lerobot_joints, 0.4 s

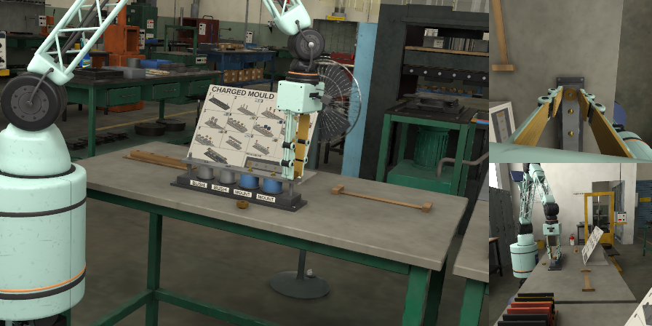R joints 55 30 114 0 36 -137, 423 -554 107, 0 0 -100, -99 14 0, 43. Torso joints 83. Base. Camera -1044 -1097 481, 88 42 -23, 44 -89 8
{"j1.pos": 54.6, "j2.pos": 30.3, "j3.pos": 113.5, "j4.pos": 0.0, "j5.pos": 36.3, "j6.pos": -136.8, "grip.pos": 25, "t1.pos": 82.6, "forward.pos": 0.0, "left.pos": 0.0, "turn_left.pos": 0.0}

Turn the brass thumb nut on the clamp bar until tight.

{"j1.pos": 54.6, "j2.pos": 30.3, "j3.pos": 113.5, "j4.pos": 0.0, "j5.pos": 36.3, "j6.pos": -137.5, "grip.pos": 13, "t1.pos": 82.6, "forward.pos": 0.0, "left.pos": -0.1, "turn_left.pos": 0.0}
